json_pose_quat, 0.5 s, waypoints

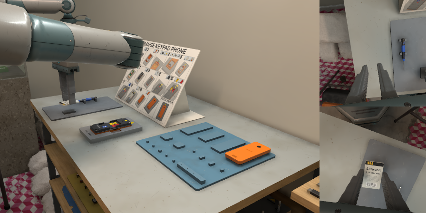R 555 23 63, 0 0 -100, 27 96 0, 42. L 733 173 157, 0 -1 -100, -41 -91 1, 23. Base. Camera -183 -811 402, 82 47 -33, 50 -87 0
{"right": {"position": [0.555, 0.023, 0.063], "rotation": [0.001, 0.138, 0.990, -0.001], "gripper": 0.042}, "left": {"position": [0.733, 0.173, 0.157], "rotation": [0.004, 0.977, -0.212, 0.000], "gripper": 0.023}, "base": [0.000, 0.000, 0.000]}

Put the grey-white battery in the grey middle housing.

{"right": {"position": [0.543, -0.034, 0.089], "rotation": [-0.002, -0.236, 0.972, -0.002], "gripper": 0.040}, "left": {"position": [0.733, 0.173, 0.158], "rotation": [0.003, 0.977, -0.212, 0.000]}}
